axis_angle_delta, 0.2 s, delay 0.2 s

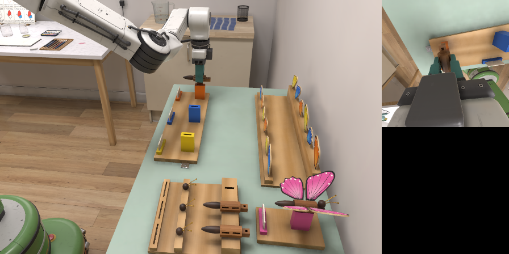R 765 364 107, -1 0 -100, -11 -99 0, 26. Base. Camera 759 -765 638, -2 83 -56, 100 2 -2

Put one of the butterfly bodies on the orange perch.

position: 0.0 -0.1 -0.2; gripper: 0.0
